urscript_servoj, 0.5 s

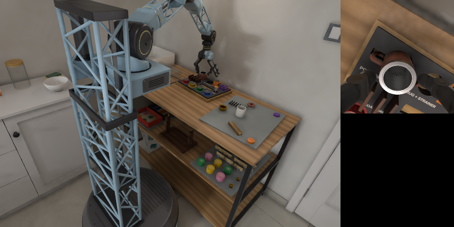R joints -21 67 -10 66 13 48 74, 870 227 871, 0 0 -100, 41 -91 0, 64, tips 0 -45 176, 30 112 167, 0 43 178, -30 113 166. Torso joints 635. Base. Camera -413 -721 1499, 59 59 -55, 73 -68 5
servoj([-0.3705, 1.1746, -0.1821, 1.1572, 0.2241, 0.8316, 1.2959])
rq_move(148)
set_thumb([0.000, -0.045, 0.176])
set_index([0.030, 0.112, 0.167])
set_middle([0.000, 0.043, 0.178])
set_ring([-0.030, 0.113, 0.166])
set_torso([0.635])
set_base([0.000, 0.000, 0.0000])

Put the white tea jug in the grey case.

servoj([-0.3737, 1.1339, -0.1870, 1.1707, 0.2205, 0.8593, 1.2970])
rq_move(147)
set_thumb([0.000, -0.046, 0.176])
set_index([0.030, 0.125, 0.157])
set_ring([-0.030, 0.124, 0.157])
set_base([0.000, 0.000, -0.0001])
